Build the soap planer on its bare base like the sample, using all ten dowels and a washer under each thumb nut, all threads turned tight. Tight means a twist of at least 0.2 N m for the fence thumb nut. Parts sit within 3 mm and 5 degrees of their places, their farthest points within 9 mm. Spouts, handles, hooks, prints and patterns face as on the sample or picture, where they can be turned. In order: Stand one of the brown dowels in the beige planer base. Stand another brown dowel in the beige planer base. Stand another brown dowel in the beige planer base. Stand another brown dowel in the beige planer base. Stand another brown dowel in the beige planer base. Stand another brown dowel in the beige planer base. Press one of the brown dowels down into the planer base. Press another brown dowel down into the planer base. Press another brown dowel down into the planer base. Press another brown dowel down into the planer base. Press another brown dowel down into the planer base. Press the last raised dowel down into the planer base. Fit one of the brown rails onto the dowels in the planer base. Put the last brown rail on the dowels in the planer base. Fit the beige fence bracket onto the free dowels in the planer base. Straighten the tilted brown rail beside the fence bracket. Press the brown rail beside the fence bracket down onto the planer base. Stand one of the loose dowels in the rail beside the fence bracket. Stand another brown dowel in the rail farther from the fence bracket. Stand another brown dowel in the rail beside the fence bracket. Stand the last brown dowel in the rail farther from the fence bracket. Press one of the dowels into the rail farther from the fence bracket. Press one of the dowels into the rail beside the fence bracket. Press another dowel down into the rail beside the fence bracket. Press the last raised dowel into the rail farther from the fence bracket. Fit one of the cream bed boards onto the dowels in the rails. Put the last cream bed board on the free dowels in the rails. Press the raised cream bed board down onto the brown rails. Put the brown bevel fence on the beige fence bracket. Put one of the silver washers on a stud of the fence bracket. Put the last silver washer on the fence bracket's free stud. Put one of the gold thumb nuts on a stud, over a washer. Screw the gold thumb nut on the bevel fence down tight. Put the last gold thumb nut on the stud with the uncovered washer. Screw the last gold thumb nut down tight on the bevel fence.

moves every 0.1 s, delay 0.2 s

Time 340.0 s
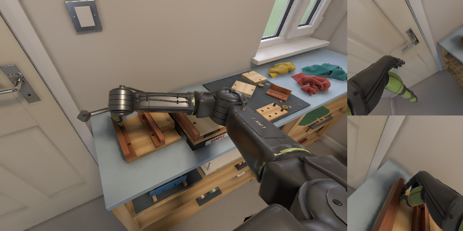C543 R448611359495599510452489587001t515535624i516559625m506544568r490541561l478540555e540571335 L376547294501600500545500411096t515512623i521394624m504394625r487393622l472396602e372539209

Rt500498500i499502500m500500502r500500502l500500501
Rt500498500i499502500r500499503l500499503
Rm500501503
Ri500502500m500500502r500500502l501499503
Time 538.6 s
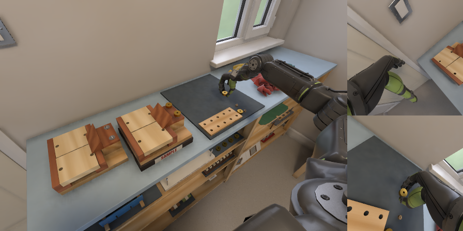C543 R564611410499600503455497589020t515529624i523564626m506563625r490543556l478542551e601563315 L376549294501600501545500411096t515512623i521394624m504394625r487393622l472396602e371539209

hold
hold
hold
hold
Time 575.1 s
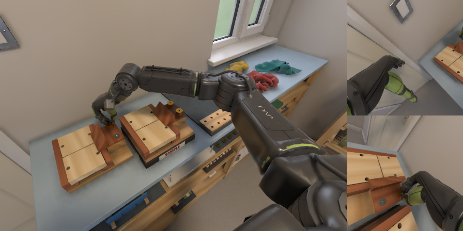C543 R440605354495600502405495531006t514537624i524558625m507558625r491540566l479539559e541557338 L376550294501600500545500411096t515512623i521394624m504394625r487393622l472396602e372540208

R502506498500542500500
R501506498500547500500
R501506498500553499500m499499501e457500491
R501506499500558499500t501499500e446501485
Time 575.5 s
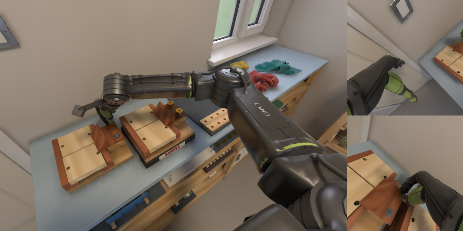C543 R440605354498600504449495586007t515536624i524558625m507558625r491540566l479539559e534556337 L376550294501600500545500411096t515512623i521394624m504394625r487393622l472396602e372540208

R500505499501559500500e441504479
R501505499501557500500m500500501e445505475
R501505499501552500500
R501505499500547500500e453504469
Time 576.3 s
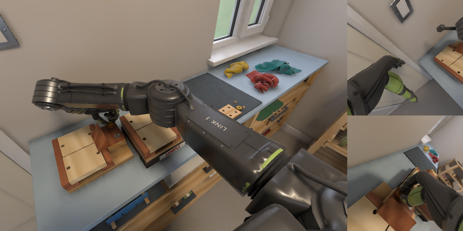C543 R440604353505600503561495579007t516535624i524558625m506558626r491540566l479539559e499555320 L376549294501600500546500411096t515512623i521394624m504394625r487393622l472396602e373540208

R503497500501455501500m500500499
R502498500500448501500e549493526
R502499500500444500500t499500500
R502499500500442500500
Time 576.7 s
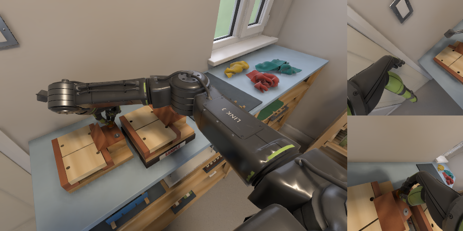C543 R440604354501600505492495600006t516536624i524558625m506558626r491540566l479539559e516553331 L376549294501600501545500411096t515512623i521394624m504394625r487393622l472396602e372540208

R502500499499444501500
R502499500499450501500e539499508
R502498501500454501500
R501497501500458501500e518499503
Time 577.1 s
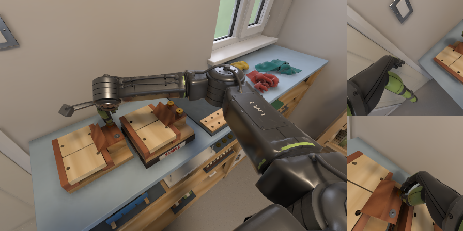C543 R440605353498600504429496571007t515536624i524558625m506558626r491540566l479539559e537554337 L376550294501600500545500411096t515512623i521394624m504394625r487393622l472396602e372540208

R500499501499462501500
R500498502499463501500
R501498502500463501500
R501499501500462501500
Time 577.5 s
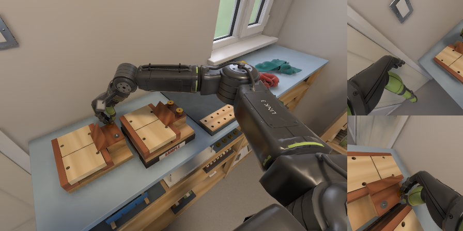C543 R440604354496600501402496519007t515536624i524558625m506558626r491540566l479539559e542555338 L376549294501600500545500411096t515512623i521394624m504394625r487393622l472396602e372540208

R501499500500461500500e474509496
R501502500500468501500
R500506499500483501500
R502509499500502500500e502502500
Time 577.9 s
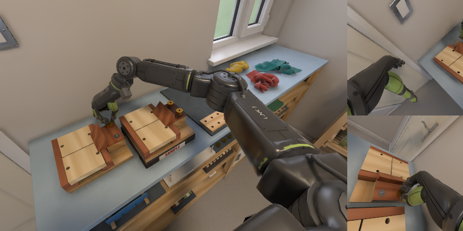C543 R440605354495600497407494464007t515536624i524558625m506558626r491540566l479539559e533560336 L376550294501600501545500411096t515512623i521394624m504394625r487393622l472396602e372540208

R503506499501521500500e517492505
R503506500501532499500e525486504
R503506500500536499500t501500500e520482503
R502506499499536500500
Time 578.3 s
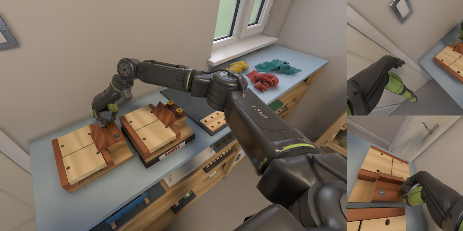C543 R440606354494600500400495495006t514536624i524558625m506558625r491540566l479539559e538558338 L376550294501600501545500411096t515512623i521394624m504394625r487393622l472396602e372540208

R502506499500535500500e504488501
R502506499500534499500t502500500e497492500
R502506498500536499500i500501501e491492499 Le500501500
R502506498500540500500e485494498
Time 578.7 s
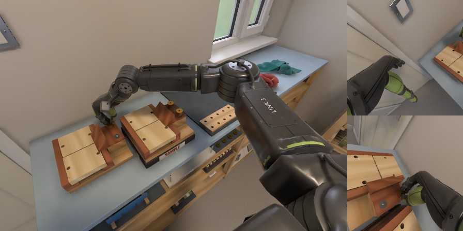C543 R440606354495600502408495539006t514536624i524557625m506557625r491540566l479539559e541552338 L376551294501600501545500411096t515512623i521394624m504394625r487393622l472396602e372540208

R503506498500543500500m501501501e475496496
R502506499500549499500e464499493
R501506499499555499500e452502488
R501506499500558499500m500501500e443503482
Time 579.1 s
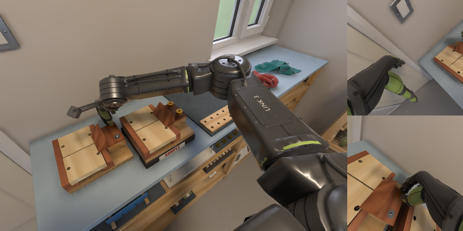C543 R440605354497600505449495586006t516536624i524557626m507557625r491540566l479539559e531548336 L376550294501600500546500411096t515512623i521394624m504394625r487393622l472396602e372540208

R501506499500559499500e441507476
R501506499500555499500t499500500e446512473
R502506499500551499500i500503501e450515470
R502503499500539499500e460509472
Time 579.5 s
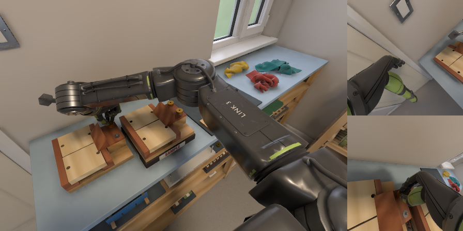C543 R440605354503600505538495592006t515536624i524556625m507558625r491540566l479539559e508549327 L376549294501600501545500411096t515512623i521394624m504394625r487393622l472396602e372540209

R502498498500520500500
R502495498
R503495500501501500500i500501500
Ri500499499
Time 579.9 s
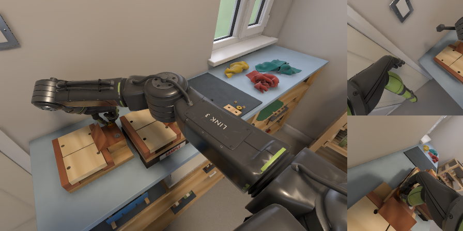C543 R440604353504600503561495579007t515536624i524559626m507558625r491540566l479539559e499551320 L376550294501600500546500411096t515512623i521394624m504394625r487393622l472396602e373540208

hold
hold
hold
R502499500500482500500
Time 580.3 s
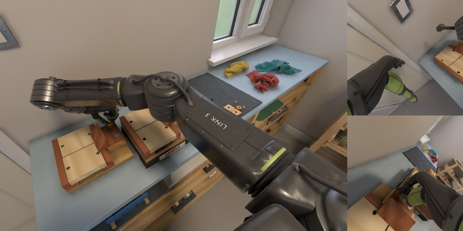C543 R440604354505600504561494579007t515536624i523558625m507558625r491540566l479539559e498551320 L376550294501600501545500411096t515512623i521394624m504394625r487393622l472396602e373540208

R502499499500463501500
R504499500500453501500
R503499500500448500500m500499500e551491525
R503499499499444500500
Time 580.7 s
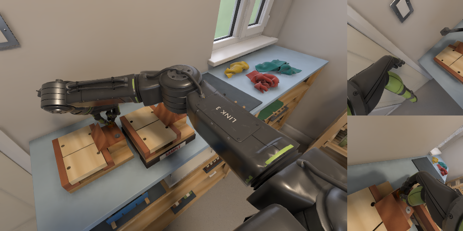C543 R440604354502600505521494598007t515536624i523558625m507558625r491540566l479539559e511549328 L376550294501600500545500411096t515512623i521394624m504394625r487393622l472396602e373540208

R502499498499442500500e555498518
R502498499500444501500
R501498500500451501500e536499507
R501499501499456501500
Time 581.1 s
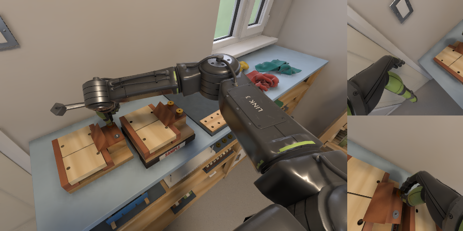C543 R441604353498600505434495575007t515536624i523558625m507557625r491540566l479539559e533547336 L376550294501600500545500411096t515512623i521394624m504394625r487393622l472396602e372540208

R501498501499460501500
R501498502499464501500e509509502
R501499502500466501500
R501499502500465501500
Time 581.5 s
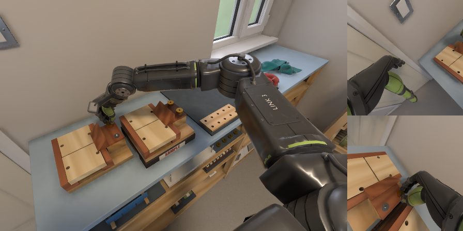C543 R440605353496600502406496533007t515536624i523558625m507557625r491540566l479539559e541550337 L376550294501600500545500411096t515512623i521394624m504394625r487393622l472396602e372540208

R501501500500464500500e487531498
R500497500500462501500e477535495
R501500500500465500500e470531492
R501505500500479500500
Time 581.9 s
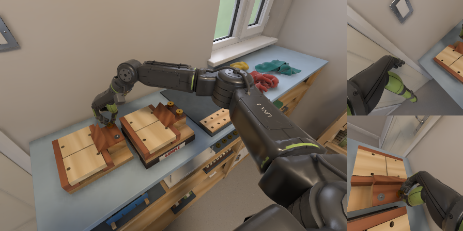C543 R440604354495600499402495481007t515536624i523558625m507557625r491540566l479539559e536560337 L376550294501600500546500411096t515512623i521394624m504394625r487393622l472396602e372540208

R502511499500496500500e494513497
R503506499501517500500
R503506499501533499500m500501500
R503506500500540499500
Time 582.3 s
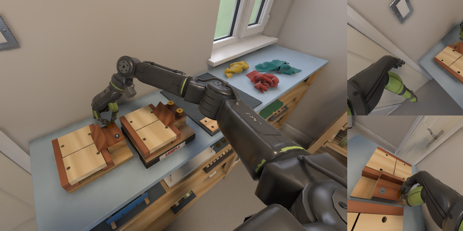C543 R440605354494600499402494480007t514536624i523557625m507557625r491540566l479539559e534566336 L376550294501600501545500411096t515512623i521394624m504394625r487393622l472396602e372540208

R502506499500539500500i500500501e516487504
R502506499500538500500t502500501m499500501
R503506499500538499500
R503506499500541499500
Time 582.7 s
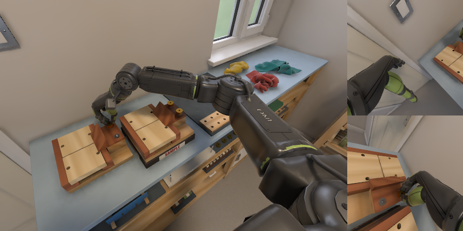C543 R440605354494600501404494529007t514536624i523557625m506558625r491540566l479539559e541561338 L376550294501600501545500411096t515512623i521394624m504394625r487393622l472396602e372540208

R502507498500544499500t502500500
R502507498500548499500i501501500m501500500
R501507499500553499500e457501491
R501506499500557499500e448499486
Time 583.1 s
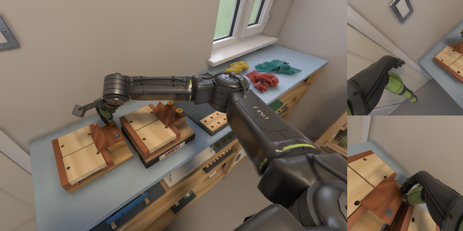C543 R440605354497600504441495580006t515536625i524557626m506558626r491540566l479539559e534560337 L376550294501600500545500411096t515512623i521394624m504394625r487393622l472396602e372540208

R500506499500559499500e441501479
R500506499501558499500e441504473
R500506499501553499500e445496470
R501505499500546500500i500502501e453488471
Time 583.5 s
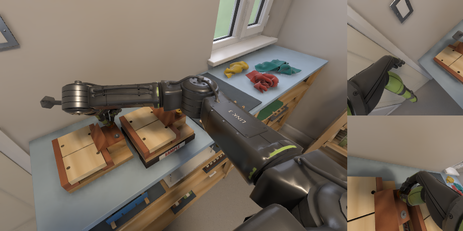C543 R440605354502600505521495598006t514536625i524556625m507557625r491540566l479539559e511560329 L376550294501600501545500411096t515512623i521394624m504394625r487393622l472396602e372540209

R501501499501530500500i499502501e469490478
R501496499501510500500
R502495500500485500500i499502500
R503495501500466501500t499500500i500500499
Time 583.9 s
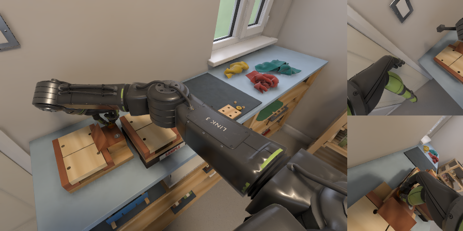C543 R440605353505600503561494579007t516536625i524559626m507558626r491540566l479539559e499556320 L376550294501600500546500411096t515512623i521394624m504394625r487393622l472396602e373540208

R504497500501455501500i500499500e545494528
R503499499500448501500e550496526
R502499499499444500500i500499500
R501498499500442500500
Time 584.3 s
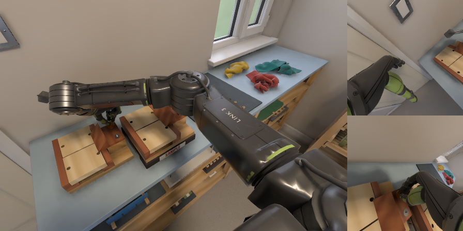C543 R440604354502600505503495600007t515536625i523558626m507558626r491540566l479539559e516553331 L376550294501600501545500411096t515512623i521394624m504394625r487393622l472396602e372540208

R502499500500443501500
R502498500499449501500
R501498501499453501500e529503504
R500499501500457501500
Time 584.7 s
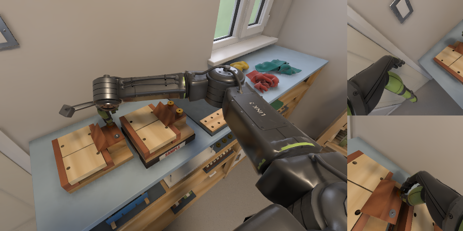C543 R441604353498600504429496570006t515536625i523557625m507558626r491540566l479539559e537555337 L376550294501600500545500411096t515512623i521394624m504394625r487393622l472396602e372540208

R501498502500461502500
R501498501499462501500
R501499502500462501500
R501499501500461500500
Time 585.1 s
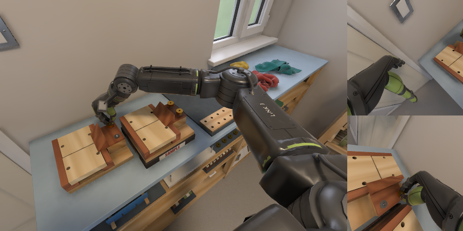C543 R440604354495600501402495517006t515536625i523557625m507558626r491540566l479539559e542558337 L376550294501600500545500411096t515512623i521394624m504394625r487393622l472396602e372540208

R501499500500461500500
R500502499500470501500e473513494
R501508499
R502508499501507500500
